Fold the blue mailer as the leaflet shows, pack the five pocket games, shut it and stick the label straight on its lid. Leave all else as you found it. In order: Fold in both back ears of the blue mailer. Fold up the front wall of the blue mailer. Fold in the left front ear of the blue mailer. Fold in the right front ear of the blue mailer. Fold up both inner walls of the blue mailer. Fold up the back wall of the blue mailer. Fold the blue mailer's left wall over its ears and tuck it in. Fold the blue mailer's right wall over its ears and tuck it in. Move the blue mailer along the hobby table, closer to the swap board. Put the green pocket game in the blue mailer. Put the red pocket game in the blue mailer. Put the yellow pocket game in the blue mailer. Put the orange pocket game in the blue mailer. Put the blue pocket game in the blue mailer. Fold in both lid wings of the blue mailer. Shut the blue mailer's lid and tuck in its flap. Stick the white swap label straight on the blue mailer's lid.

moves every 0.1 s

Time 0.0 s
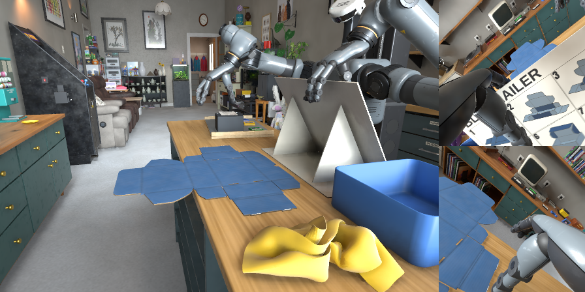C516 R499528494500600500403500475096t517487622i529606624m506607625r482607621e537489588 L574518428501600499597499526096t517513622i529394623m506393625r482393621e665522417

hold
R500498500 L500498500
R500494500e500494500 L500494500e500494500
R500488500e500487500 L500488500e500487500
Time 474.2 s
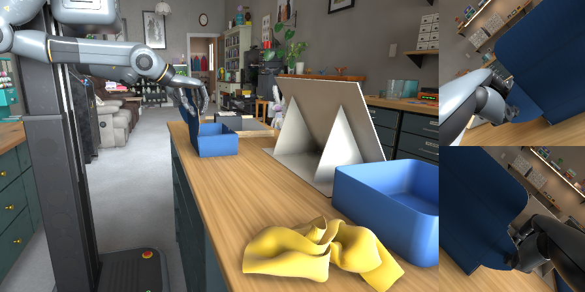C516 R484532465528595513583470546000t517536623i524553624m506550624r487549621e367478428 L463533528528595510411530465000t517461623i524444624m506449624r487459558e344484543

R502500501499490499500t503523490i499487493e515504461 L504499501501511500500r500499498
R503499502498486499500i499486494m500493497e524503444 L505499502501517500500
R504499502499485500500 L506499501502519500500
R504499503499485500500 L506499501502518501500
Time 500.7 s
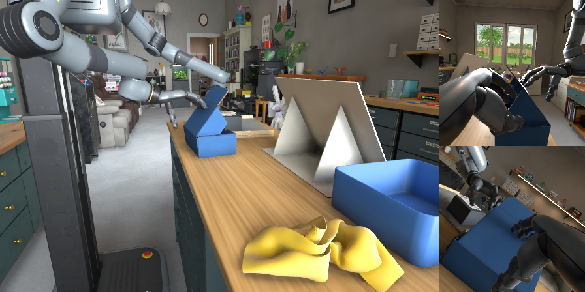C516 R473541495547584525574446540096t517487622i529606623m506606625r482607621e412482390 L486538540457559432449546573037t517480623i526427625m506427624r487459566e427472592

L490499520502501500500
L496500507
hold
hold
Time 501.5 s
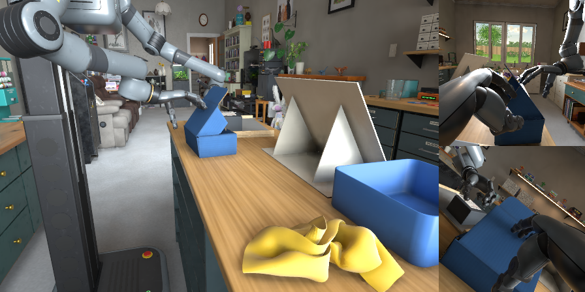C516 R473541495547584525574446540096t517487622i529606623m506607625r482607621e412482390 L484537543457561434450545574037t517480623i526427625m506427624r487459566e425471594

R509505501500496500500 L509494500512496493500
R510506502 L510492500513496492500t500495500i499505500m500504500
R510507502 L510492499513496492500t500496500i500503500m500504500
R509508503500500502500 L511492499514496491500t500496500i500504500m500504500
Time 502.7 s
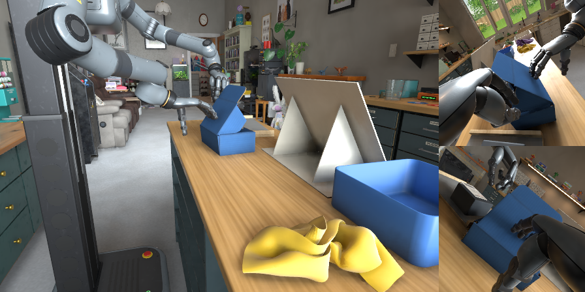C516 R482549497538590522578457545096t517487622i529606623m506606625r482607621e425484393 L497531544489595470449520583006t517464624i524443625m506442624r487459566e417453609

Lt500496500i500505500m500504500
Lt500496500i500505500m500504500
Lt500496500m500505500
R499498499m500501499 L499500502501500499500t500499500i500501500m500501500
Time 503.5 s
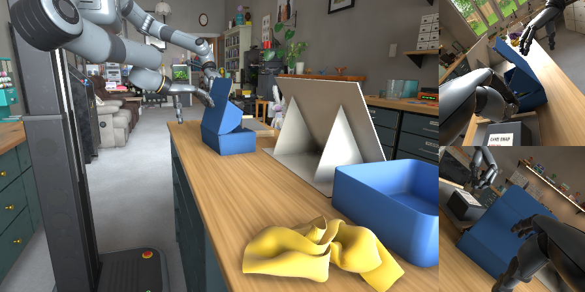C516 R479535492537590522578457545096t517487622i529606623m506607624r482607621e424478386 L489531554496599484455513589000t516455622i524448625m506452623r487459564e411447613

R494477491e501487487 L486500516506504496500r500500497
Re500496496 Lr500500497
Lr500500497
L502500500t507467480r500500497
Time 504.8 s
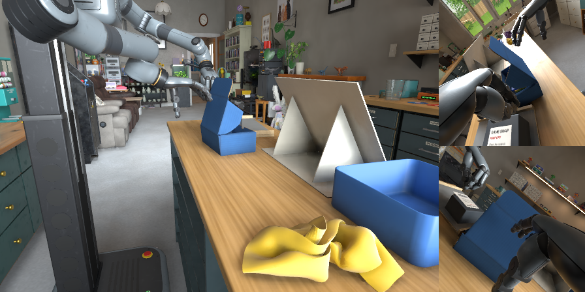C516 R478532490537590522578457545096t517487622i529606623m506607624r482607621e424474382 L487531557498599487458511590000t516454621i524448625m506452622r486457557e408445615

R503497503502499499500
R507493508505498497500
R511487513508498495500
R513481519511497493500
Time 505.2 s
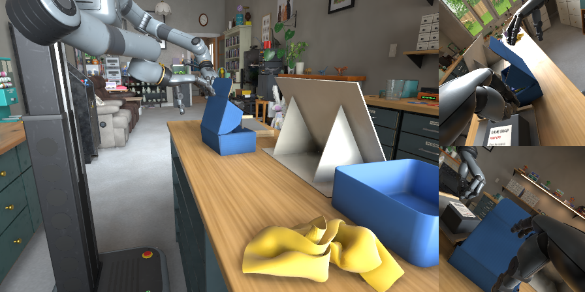C516 R481527495541586531574449543096t517487622i529606623m506607624r482607621e425475383 L487531557498599487458511590000t516454621i524448625m506452622r486457557e408445615

R515476524515495491500
R515470529517492489500e504508508
R514466531518489489500e507509510
R511464533518486489500e506510512
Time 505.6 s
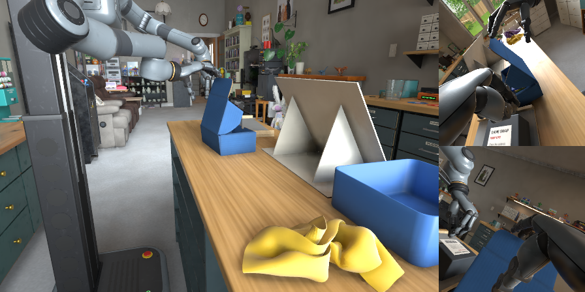C516 R488513509547568557559428536096t517487622i529606623m506607624r482607621e427479387 L487531557498599487458511590000t516454621i524448625m506452622r486457557e408445615

R506463534517483489500e505512514
R500463534515480490500e505513515
R495468533511478491500e506513517
R491474531507476492500e507513519
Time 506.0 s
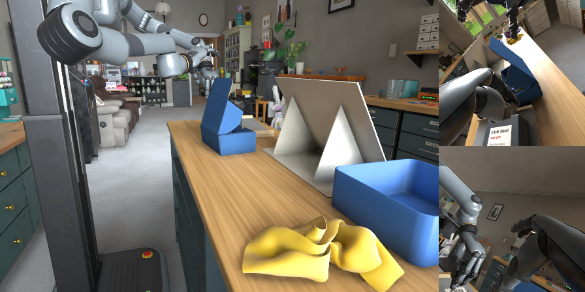C516 R487499523536550579539415535096t517487622i529606623m506607624r482607621e430484393 L487531557498599487458511590000t516454621i524448625m506452622r486457557e408445615

R490482528501475494500e507513520
R490492524494477497500e507513521
R494499519489480499500e508512522
R500507514483485501500e510511522
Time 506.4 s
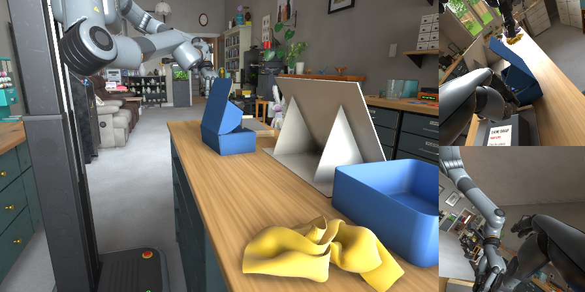C516 R482496534508557582518418555096t517487622i529606623m506607624r482607621e434490402 L487531557498599487458511590000t516454621i524448625m506452622r486457557e408445615

R507512508479490503500
R514516502476496505500
R522517496475503506500
R528515491474510506500
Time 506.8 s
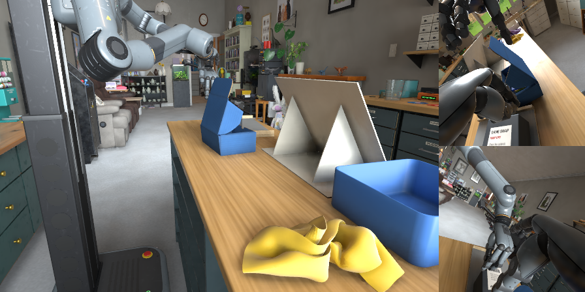C516 R490504534500583556522445581096t517487622i529606623m506607624r482607621e438493412 L487531557498599487458511590000t516454621i524448625m506452622r486457557e408445615

R531511486475516506500e509504521
R532506483478520506500
R533502480481523505500
R531498478483526504500
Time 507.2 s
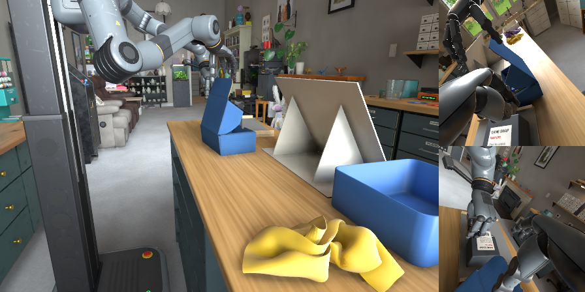C516 R504507525504596526552475581096t517487622i529606623m506607624r482607621e442495421 L487531557498599487458511590000t516454621i524448625m506452622r486457557e408445615

R528494478486526503500
R524492479490525502500e508500514
R520491481492523501500
R516491483494520500500
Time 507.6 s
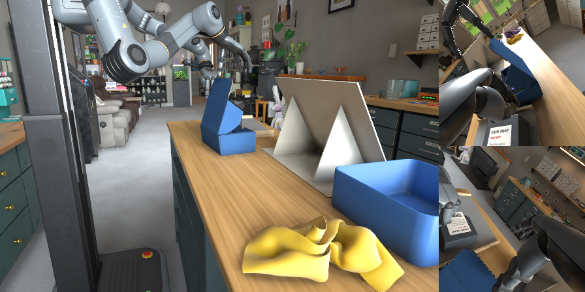C516 R515503515508599510580488559096t517487622i529606623m506607624r482607621e445496428 L487531557498599487458511590000t516454621i524448625m506452622r486457557e408445615

R512492486496517500500
R508494489497513500500
R504496493498508499500
R502498497
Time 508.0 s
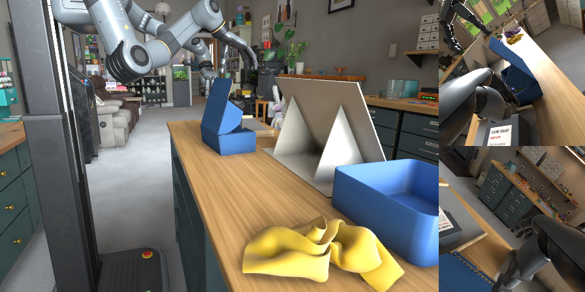C516 R518501511509599505589489545096t517487622i529606623m506607624r482607621e445496432 L487531557498599487458511590000t516454621i524448625m506452622r486457557e408445615

hold
R500500500500500500500
hold
hold
R485499497500503500500t500505502i499489502m500493501r500495500 L486504490499500495500
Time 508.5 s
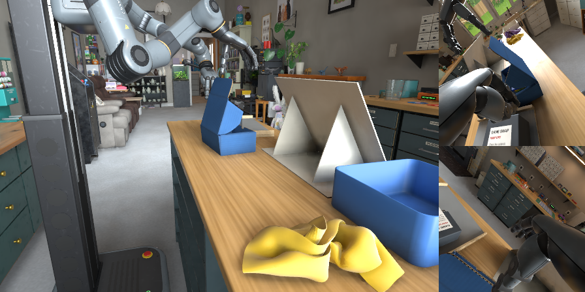C516 R517501510510599505589489544096t517487622i529606623m506607624r482607621e445496432 L487531557499599487458511590000t516454621i524448625m506452622r486457557e408445615

R472499494500506500500t500511502i498484502m500488501r501489500 L472509480498500489500
R467502494500506500500i499485501m500488500r501489500 L465511476497500487500
R470508494500505500500t500511501i499489500m500489500r501489500 L466511475497500487500e478499502
R483520496t500511500i499490500m500489500r501489500 L470513473497501488500
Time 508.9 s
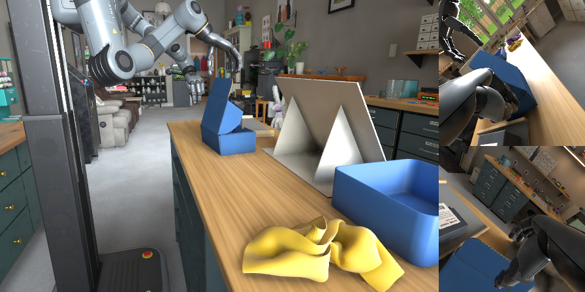C516 R504503508510599505592489537073t517500624i527587625m506592625r483593621e436498429 L473535546517597483461523589000t516454621i524448625m506452622r486457557e397444616

R496529499499502501500t500510500i499489500m500488500r501489500 L475515472497501489500
R504526501t500510500i499489500m500488500r501489500e496500494 L480517469497500490500
R507516503500500500500t500510500i499488500m500488500r501489500 L483517467497500491500
R511509505t500509500i499495500m500488500r501488500 L485518465497501492500
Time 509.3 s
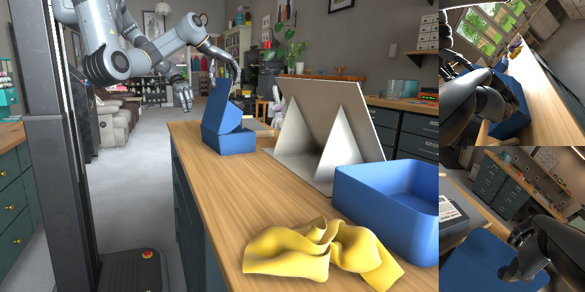C516 R506513509509599503593490536046t517513624i526573625m506577625r485579621e433498427 L465542532531593478466532588000t516454621i524448625m506452622r486457557e390453614

R515506506t500509500i499494500m500494500r501489499 L488519465498500492500
R519507507t500509500i500497500m500494500r501494499 L491519465498500493500
R520509508t500502499i500496499m500499499r501493500 L494520466499500494500
R520511508500500501500t500502499i500497499m500499499 L497521466499500494500
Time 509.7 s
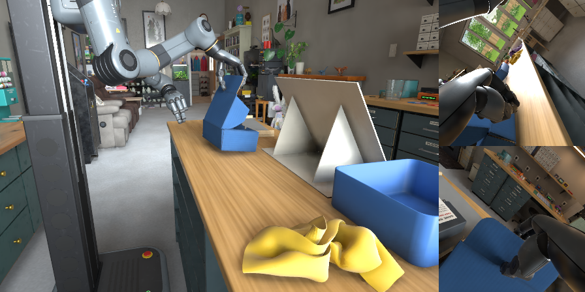C516 R514516512509600503593490536034t517519624i525568624m506571624r486568621e438498430 L462550516540588475470538587000t516454621i524448625m506452622r486457557e380471602

R520513507500500502500t500505499i499493499m500496499r500495500 L497521466499500495500
R520515507499500503500r501494500 L498522466499500495500
R519518507498500504500m500496500 L500523468499500495500
R520524507498500505500t501507499i500499500e521493505 L506526472499500497500
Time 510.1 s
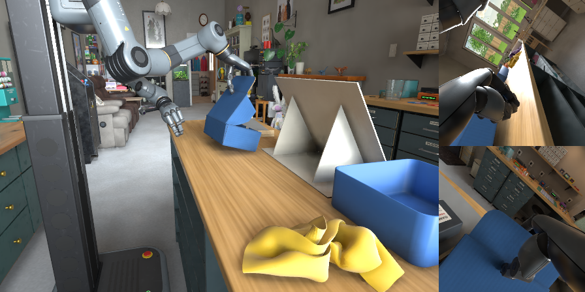C516 R522520515504600502593495536031t515518623i525564624m506567624r486562621e444496436 L461560502546585474473542587000t516454621i524448625m506452622r486457557e377484589

R519528507498500505500t501507499i500499499e524491499 L512526477499500499500
R514528503498500503500i500499500e514495497 L511517487
hold
hold
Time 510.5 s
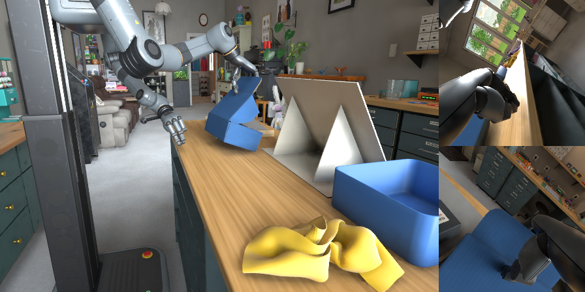C516 R526522517499600500593501536033t514515622i525564624m506566624r486561621e453493437 L464565496547584474473542586000t516454621i524448625m506452622r486457557e382489583

hold
L503500501
R501501500501500498500t502507500i500498499r500499499
hold
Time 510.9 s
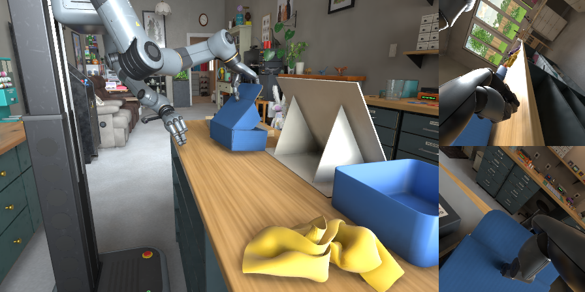C516 R526527516499600500593501536030t515518623i525563624m506566624r486561621e452494436 L465566497547584473473542586000t516454621i524448625m506452622r486457557e382489583

Rt501507500i500499500
R499499500t500503500
R497496499t500499500i500501501r500501501
R494494498t500498500i500501500m500501500r500502501
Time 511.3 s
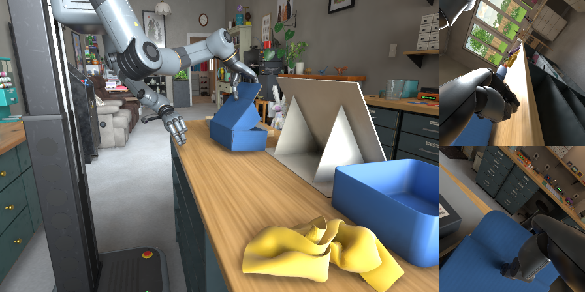C516 R525526516500600500593501536032t515517624i525563624m506566624r486561621e451494435 L465566497547584473473542586000t516454621i524448625m506452622r486457557e382489583

R491492496i500502500m500502500r500503500
R489489495t500498500i500503500m500503500r500503500
R488487495t500497499i500504500m500504500r500503500
R487484495t501492499i501513500m500511500r499511500
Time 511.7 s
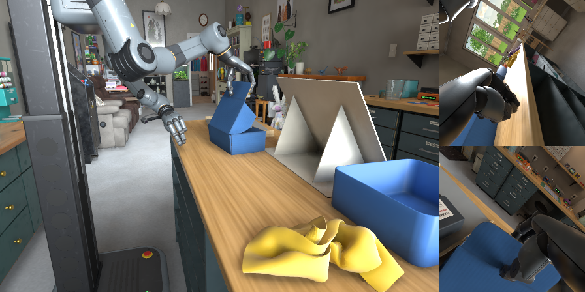C516 R520521514500600500593500536039t515513623i525567624m506570624r486565621e448495433 L465566497547584473473542586000t516454621i524448625m506452622r486457557e382489583

R486480494t502493500i501514501m500512501r499515500
R487475494i501511500r499515500
R489470495t501499501
R493466497t500502501i500502500m500501500
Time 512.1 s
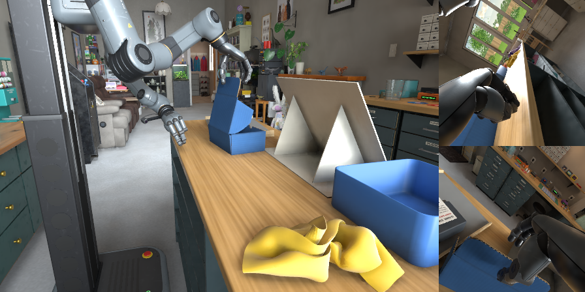C516 R515509512500600500593500536056t517508624i527580624m506581625r484581621e447495432 L465566497547584473473542586000t516454621i524448625m506452622r486457557e382489583

R496463499t500504500
R498471499t500504500
R500486500
R500497500
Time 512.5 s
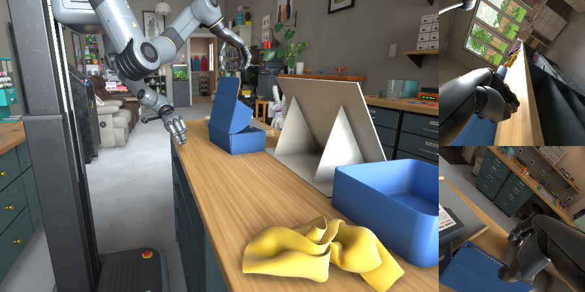C516 R514499511500600500593500536053t517512624i527581625m506581625r484581621e450494435 L465566497547584473473542586000t516454621i524448625m506452622r486457557e382489583

Rt500501500
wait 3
R501501500
R502500500
R501500500
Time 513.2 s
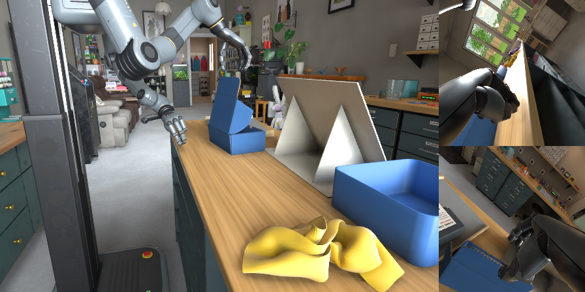C516 R515499511500600500593500536052t517512624i527581625m506581625r484581621e450494435 L465566497547584473473542586000t516454621i524448625m506452622r486457557e382489583

hold
hold
R505500489501493500500t500503500i500497500m500498500r500497500 L500484512501497503500i498521489
R511501478503485500500t500504500i500498500e499497471 L500468524501494506500t504481490i499509495m500504496r500501502
